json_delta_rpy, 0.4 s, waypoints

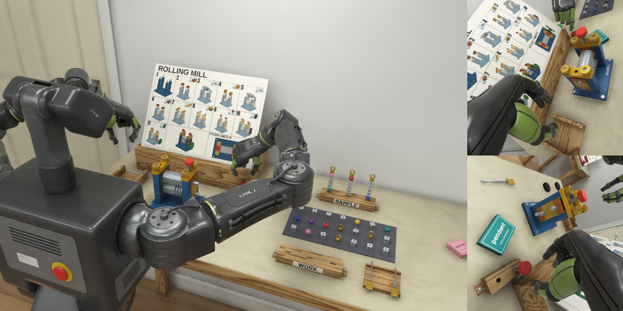R 564 -204 108, 27 15 -95, -50 87 -1, 25, tips 15 19 124, 15 74 125, 6 44 74, -10 40 66, -21 39 60. L 455 161 211, 0 -1 -100, -71 70 0, 35, tips 15 -22 124, 24 -71 125, 6 -72 125, -10 -40 66, -21 -39 59. Base. Camera -484 -546 821, 81 29 -51, 35 -94 2

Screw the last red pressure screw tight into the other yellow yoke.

{"right": {"position": {"x": -1.3, "y": 0.7, "z": -10.9}, "thumb": {"thumb_x": 0.1, "thumb_y": 0.0, "thumb_z": 0.0}, "index": {"index_x": -0.2, "index_y": 0.2, "index_z": 0.0}, "middle": {"middle_x": 0.0, "middle_y": 0.0, "middle_z": 0.1}, "ring": {"ring_x": -0.1, "ring_y": 0.7, "ring_z": -0.5}, "little": {"little_x": 0.3, "little_y": -0.2, "little_z": -0.6}}, "left": {"position": {"x": 0.1, "y": 0.0, "z": 0.0}, "thumb": {"thumb_x": -0.1, "thumb_y": -0.1, "thumb_z": 0.0}, "index": {"index_x": 0.0, "index_y": -0.4, "index_z": 0.0}, "middle": {"middle_x": -0.1, "middle_y": -0.1, "middle_z": 0.0}, "ring": {"ring_x": -0.1, "ring_y": 0.0, "ring_z": 0.1}, "little": {"little_x": 0.3, "little_y": 0.0, "little_z": 0.1}}, "base": {"forward": -0.2, "left": -0.1, "turn_left": 0.0}}
